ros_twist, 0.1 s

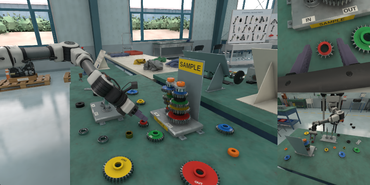R 753 -318 56, 68 -18 -72, -24 -97 1, 53. Base. Camera 382 -800 389, 56 75 -35, 79 -61 -3

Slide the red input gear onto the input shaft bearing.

twist: {linear: {x: 0.044, y: -0.002, z: -0.055}, angular: {x: 0.00, y: 0.00, z: 0.00}}
gripper: {position: 0.053}
cmd_vel: {linear: {x: 0.000, y: 0.000}, angular: {z: 0.00}}
